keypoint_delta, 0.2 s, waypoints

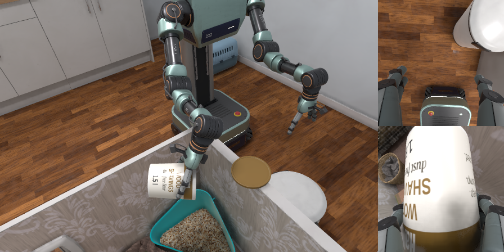R -94 705 513, -46 87 -18, -1 20 98, 115, tips 0 -67 146, 12 65 147, -12 66 148. L 435 767 825, 0 100 0, -83 0 -55, 126, tips 0 75 145, 12 -74 147, -12 -74 147. Camera 1277, -6 66 75, 100 9 0

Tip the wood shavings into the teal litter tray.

R499477503533513508542516477t500517503i500483503m500489503 L500500500500500500500500500
